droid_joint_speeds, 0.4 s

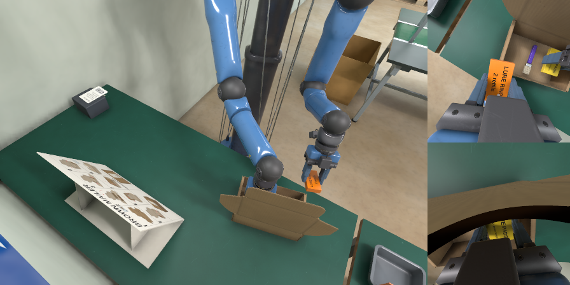R joints -28 30 60 0 -90 35, 546 32 62, -1 0 -100, -12 -99 0, 53. L joints 0 -5 120 0 -95 0, 467 215 150, 35 0 -94, 0 -100 0, 46. Torso joints 759. Base. Camera 933 -99 841, -63 -6 -78, -16 99 5

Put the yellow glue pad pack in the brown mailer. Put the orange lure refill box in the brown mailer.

[0.00, 0.09, -0.46, 0.00, 0.37, 0.00, 0.29, 0.00, 0.00, 0.00, 0.00, 0.00, 0.00, 0.55, 0.000, 0.000, 0.000, 0.000]
